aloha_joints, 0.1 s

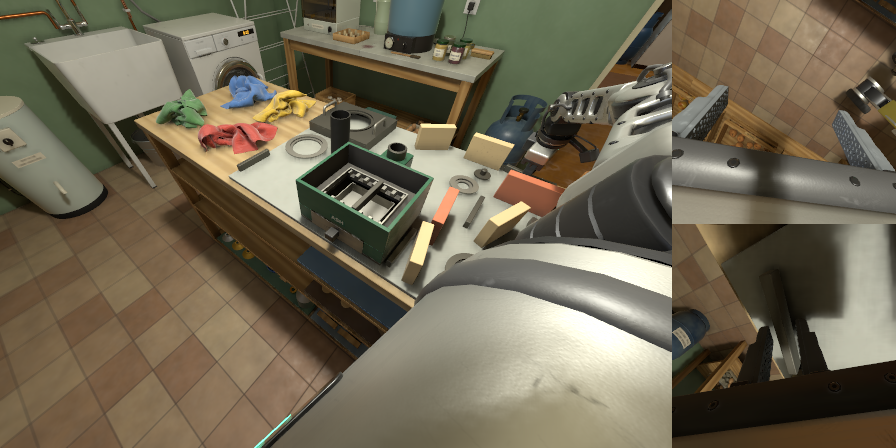R joints 102 88 -148 35 -60 51 -59, 194 -823 41, 1 -29 -96, -5 96 -29, 26. L joints -18 138 28 119 121 -61 167, 406 238 289, 26 0 -97, -84 -50 -23, 110. Torso joints 404. Base. Head -38 50. Camera 100 -48 473, 50 -40 -76, -62 -78 0
[-0.311, 2.416, 0.496, 2.082, 2.106, -1.059, 2.908, 1.00, 1.787, 1.528, -2.583, 0.618, -1.041, 0.892, -1.028, 0.23, 0.404, 0.000, 0.000, 0.000, -0.672, 0.871]

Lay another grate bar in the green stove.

[-0.307, 2.414, 0.496, 2.082, 2.107, -1.062, 2.908, 1.00, 1.637, 1.482, -2.581, 0.571, -0.860, 0.847, -1.084, 0.23, 0.403, 0.000, 0.000, 0.000, -0.671, 0.871]
